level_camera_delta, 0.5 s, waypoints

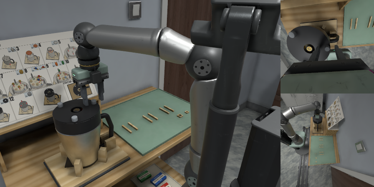R -167 364 676, 0 100 0, 77 0 64, 50. Base. Camera 620, 0 45 89, 100 0 0

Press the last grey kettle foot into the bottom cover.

R508459497500500500500
